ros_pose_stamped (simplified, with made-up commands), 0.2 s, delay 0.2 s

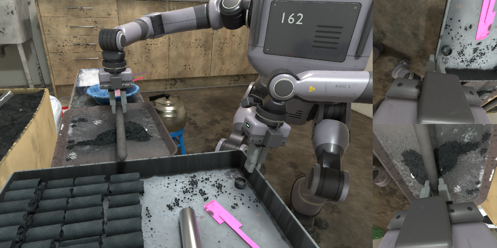R 404 -483 88, 0 0 -100, 67 -74 0, 21. L 439 -39 45, 10 -13 -99, 63 -76 16, 5. Camera 967 38 402, -80 -40 -44, -46 89 3
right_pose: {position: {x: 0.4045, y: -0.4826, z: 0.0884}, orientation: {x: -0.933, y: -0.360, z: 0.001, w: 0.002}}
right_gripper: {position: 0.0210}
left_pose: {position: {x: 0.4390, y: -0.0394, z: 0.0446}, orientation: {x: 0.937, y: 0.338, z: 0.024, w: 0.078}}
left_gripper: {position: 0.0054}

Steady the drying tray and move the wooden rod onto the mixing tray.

right_pose: {position: {x: 0.3510, y: -0.5631, z: 0.0822}, orientation: {x: -0.927, y: -0.376, z: 0.002, w: 0.002}}
right_gripper: {position: 0.0000}
left_pose: {position: {x: 0.4391, y: -0.0394, z: 0.0448}, orientation: {x: 0.938, y: 0.338, z: 0.024, w: 0.075}}
left_gripper: {position: 0.0001}
